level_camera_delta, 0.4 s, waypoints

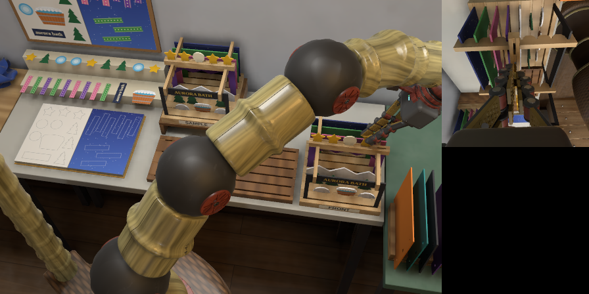R 296 981 734, -47 88 10, -19 1 -98, 2. Base. Camera 1172, -5 81 59, 100 6 0

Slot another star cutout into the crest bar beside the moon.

R502503500499500498498 B500500500
